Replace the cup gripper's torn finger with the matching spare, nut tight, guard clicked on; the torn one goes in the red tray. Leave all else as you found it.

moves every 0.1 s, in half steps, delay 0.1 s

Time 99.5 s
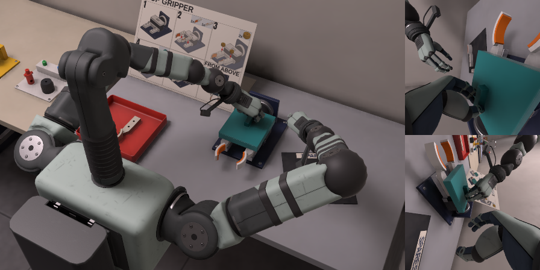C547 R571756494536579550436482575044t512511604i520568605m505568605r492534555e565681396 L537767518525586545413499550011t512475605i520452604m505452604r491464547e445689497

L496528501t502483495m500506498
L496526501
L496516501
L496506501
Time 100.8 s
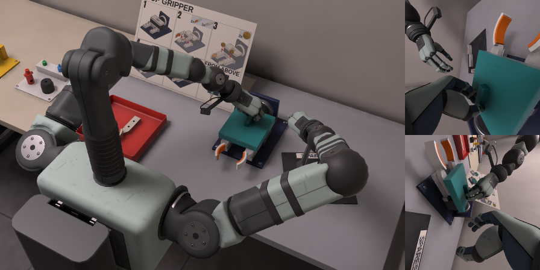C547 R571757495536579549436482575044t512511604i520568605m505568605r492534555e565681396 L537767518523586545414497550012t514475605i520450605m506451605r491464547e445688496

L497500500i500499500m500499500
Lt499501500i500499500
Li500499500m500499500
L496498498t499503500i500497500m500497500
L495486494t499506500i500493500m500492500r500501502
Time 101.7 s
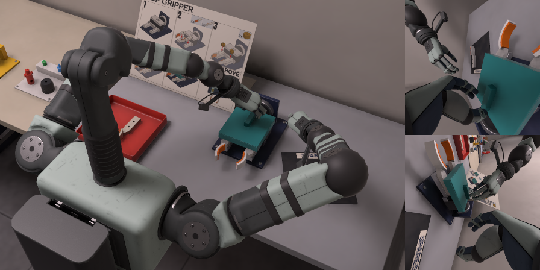C547 R571757495536579549436482575044t512511604i520568605m505568605r492534555e565681396 L535760517524586545413497550036t513486605i520437605m506437606r491465551e443684495

L454440488503498495500t500502500r500501504
L444434488505496493500e438454496
L442432488505496493500
L451446490503498495500
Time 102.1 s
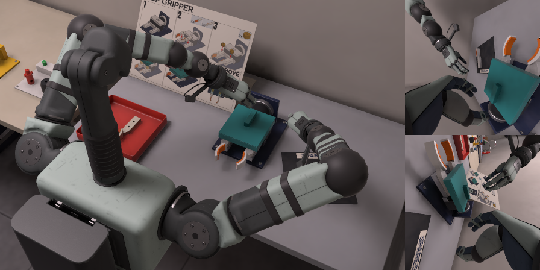C547 R571757495536579549436482575044t512511604i520568605m505568605r492534555e565681396 L525747515526584548412500548044t513489605i520433605m505433606r491466555e432673494

L467464493
L483484495500498500500
hold
L497498500500500500500
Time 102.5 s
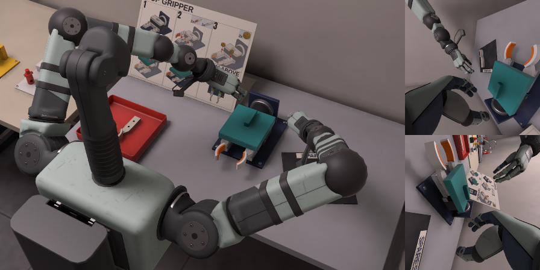C547 R571757495536579549436482575044t512511604i520568605m505568605r492534555e565681396 L520740514527583549412501547044t513489605i520433605m505433606r491466555e423668492

L497498500
hold
hold
hold
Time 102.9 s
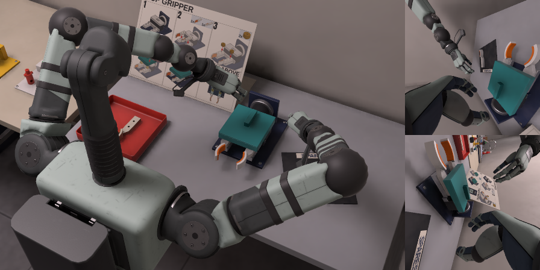C547 R571757495536579549436482575044t512511604i520568605m505568605r492534555e565681396 L520740514527583549412501547044t513489605i520433605m505433606r491466555e423668492

hold
hold
hold
hold
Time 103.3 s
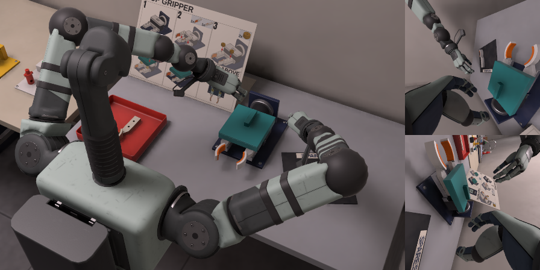C547 R571757495536579549436482575044t512511604i520568605m505568605r492534555e565681396 L520740514527583549412501547044t513489605i520433605m505433606r491466555e423668492

hold
hold
hold
hold
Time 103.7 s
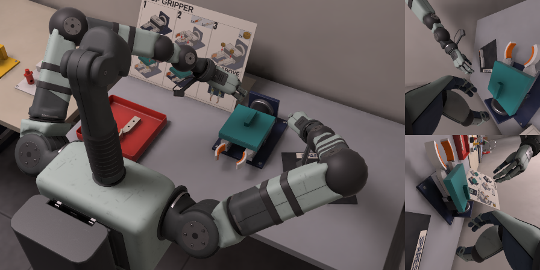C547 R571757495536579549436482575044t512511604i520568605m505568605r492534555e565681396 L520740514527583549412501547044t513489605i520433605m505433606r491466555e423668492

done
